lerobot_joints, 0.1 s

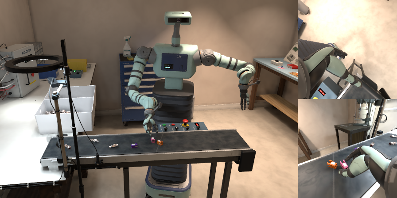R joints 37 16 -33 78 16 -62 119, 617 -66 1014, 44 57 -70, 79 -61 0, 19, tips 13 17 105, 13 62 106, 5 37 63. L joints -14 75 16 121 111 -115 -114, 319 486 1093, 68 12 -73, 73 4 68, 81, tips 13 10 103, 18 -89 104, 3 -89 105. Torso joints 405. Base. Camera 1838 102 1754, -91 -15 -39, -16 99 1
{"right_j1.pos": 37.4, "right_j2.pos": 15.7, "right_j3.pos": -33.4, "right_j4.pos": 78.1, "right_j5.pos": 16.1, "right_j6.pos": -62.4, "right_j7.pos": 118.9, "right_grip.pos": 24, "right_thumb_x.pos": 12.8, "right_thumb_y.pos": 17.1, "right_thumb_z.pos": 104.6, "right_index_x.pos": 13.1, "right_index_y.pos": 61.7, "right_index_z.pos": 105.7, "right_middle_x.pos": 5.3, "right_middle_y.pos": 36.5, "right_middle_z.pos": 62.6, "left_j1.pos": -14.4, "left_j2.pos": 75.1, "left_j3.pos": 15.6, "left_j4.pos": 120.7, "left_j5.pos": 110.5, "left_j6.pos": -115.1, "left_j7.pos": -114.4, "left_grip.pos": 100, "left_thumb_x.pos": 12.7, "left_thumb_y.pos": 10.3, "left_thumb_z.pos": 103.3, "left_index_x.pos": 17.8, "left_index_y.pos": -89.0, "left_index_z.pos": 104.3, "left_middle_x.pos": 3.4, "left_middle_y.pos": -89.5, "left_middle_z.pos": 105.3, "t1.pos": 404.7, "forward.pos": 0.0, "left.pos": 0.0, "turn_left.pos": 0.0}

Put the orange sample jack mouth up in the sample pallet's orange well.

{"right_j1.pos": 38.9, "right_j2.pos": 13.7, "right_j3.pos": -33.7, "right_j4.pos": 73.7, "right_j5.pos": 13.5, "right_j6.pos": -60.4, "right_j7.pos": 120.0, "right_grip.pos": 24, "right_thumb_x.pos": 13.0, "right_thumb_y.pos": 17.2, "right_thumb_z.pos": 105.0, "right_index_x.pos": 13.3, "right_index_y.pos": 61.2, "right_index_z.pos": 105.5, "right_middle_x.pos": 5.3, "right_middle_y.pos": 36.6, "right_middle_z.pos": 62.7, "left_j1.pos": -14.3, "left_j2.pos": 75.1, "left_j3.pos": 15.6, "left_j4.pos": 120.6, "left_j5.pos": 110.5, "left_j6.pos": -115.1, "left_j7.pos": -114.4, "left_grip.pos": 100, "left_thumb_x.pos": 12.7, "left_thumb_y.pos": 10.2, "left_thumb_z.pos": 103.3, "left_index_x.pos": 17.8, "left_index_y.pos": -89.0, "left_index_z.pos": 104.3, "left_middle_x.pos": 3.4, "left_middle_y.pos": -89.4, "left_middle_z.pos": 105.3, "t1.pos": 404.7, "forward.pos": 0.0, "left.pos": 0.0, "turn_left.pos": 0.0}
